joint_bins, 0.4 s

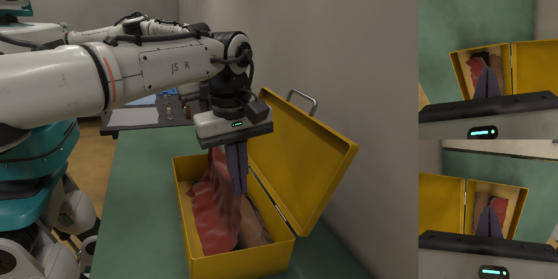R joints 108 53 -103 90 95 -83 -56, 544 -318 204, 17 1 -98, -98 -3 -17, 3. L joints 103 -7 -97 59 96 -86 -22, 535 -82 204, 17 0 -98, 98 4 17, 3. Torso joints 364. Base. Camera 398 -687 511, 19 87 -46, 98 -20 3

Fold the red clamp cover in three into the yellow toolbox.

126 125 128 123 128 129 126 6 126 126 128 121 127 129 124 0 128 128 128 128
